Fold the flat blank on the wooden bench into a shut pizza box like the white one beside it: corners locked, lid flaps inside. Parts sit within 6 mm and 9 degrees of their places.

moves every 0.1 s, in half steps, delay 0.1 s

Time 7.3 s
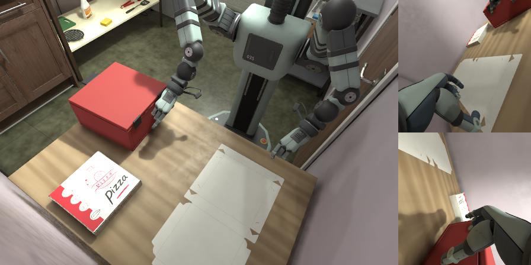C553 R475671392459591490470477408060t513490603i513588604m505536563r492533557e489585468 L579667358486599490578517560038t513495596i513426597m505463562r492466555e600574416

R508496500t500502501i500499500
R542490490498498493500t500508501i500496501
R582484481497496486500t500511497i500493499
R603484482498494484500t500512492i500493494
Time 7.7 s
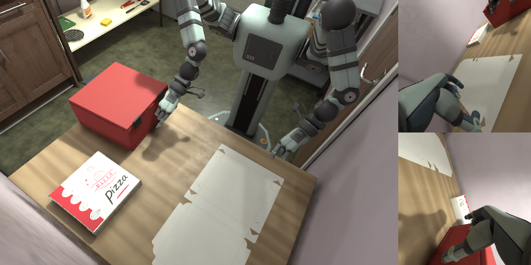C553 R481670390462592489470477408052t513495604i513583606m505536562r492534556e490585467 L579667358486599490578517560038t513495596i513426597m505463562r492466555e600574416

R607488489498494484500t500505495i500493491
R607492494497496483500t500503495i500498495
R605496497497496483500t500503498i499500500
R605498503498494484500t500507497i500495501m500500499r500500499e535496478
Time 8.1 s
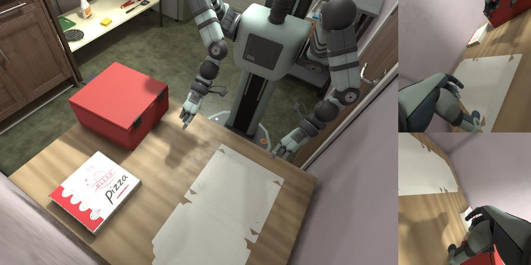C553 R504668388474596487471479407039t513504598i513575599m505536562r492534556e499581463 L580667358486599490578517560038t513495596i513426597m505463562r492466555e600574416

R606498507498494484500t500501499i500499499m500501500r499500500
R605500509498494482500t500503500i501496499m500500499r500500499
R604502510498494482500t500506500i501493499m500500497r500500497
R604504513498496484500t500507500i501492499
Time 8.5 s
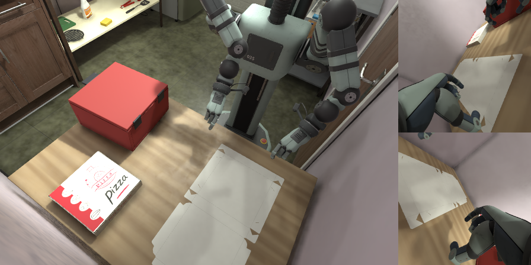C553 R524669389485598485472481406035t513507596i513573599m505537562r491534555e508580458 L580667358486599490578517560038t513495596i513426597m505463562r492466555e600574416

R597504515497496486500i500495499m500500497
R561504511498496490500t500492500i499508498m500500503r500500503
R521502507
R500500503i499507499
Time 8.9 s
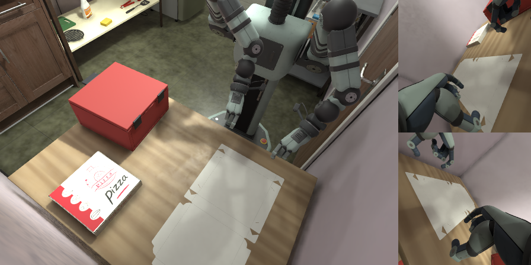C553 R544670391495598483473483405031t513510596i513570597m505536560r492533554e518579455 L580667358486599490578517560038t513495596i513426597m505463562r492466555e600574416

hold
B501500501
B508496507
B520491519
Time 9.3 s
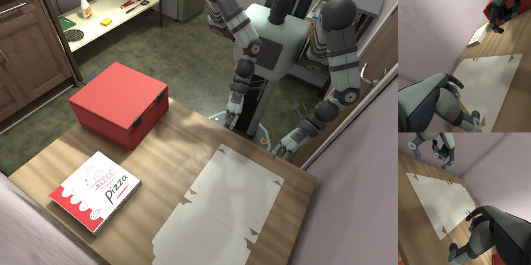C553 R543670391495598483473483405038t513504596i512574597m505536562r492534556e517579455 L580667357486599490578517560038t513495596i513426597m505463562r492466555e600574415

B533485531
B541482537
B542482538
B535485531
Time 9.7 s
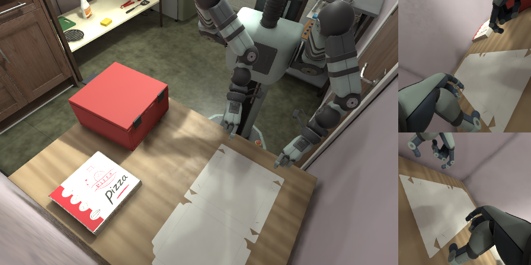C553 R540670377497599483482483403038t513504596i512574597m505536562r492534556e510579441 L579667347488599489572517567038t513495596i513426597m505463562r492466555e595575408

B523490520
B509496508
hold
hold
